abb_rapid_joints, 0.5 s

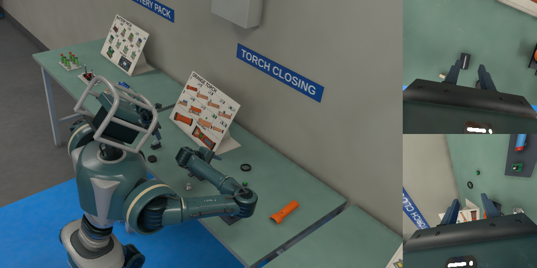R joints 85 28 -86 127 -146 98 -4, 472 -51 205, 80 3 -60, -59 -11 -80, 50. L joints 24 61 -14 106 -121 89 21, 479 407 85, 35 0 -94, 0 -100 0, 40. Torso joints 354. Base. Camera -487 -1066 1339, 53 62 -58, 78 -62 5
T_ROB_R: MoveAbsJ [85.5,27.8,-85.8,127.2,-145.5,98.1,-4.0], vmax, fine, tool0;
T_ROB_R: g_MoveTo 50.5;
T_ROB_L: MoveAbsJ [24.0,60.7,-14.4,105.6,-120.8,88.6,20.5], vmax, fine, tool0;
T_ROB_L: g_MoveTo 40.5;
Set_torso [354.3];
Set_base [0.0,0.0,0.0];

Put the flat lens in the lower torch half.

T_ROB_R: MoveAbsJ [85.5,27.9,-85.8,127.3,-145.4,98.1,-4.2], vmax, fine, tool0;
T_ROB_L: MoveAbsJ [21.6,61.0,-14.1,104.3,-121.2,85.8,19.2], vmax, fine, tool0;
Set_base [-0.1,0.2,0.0];
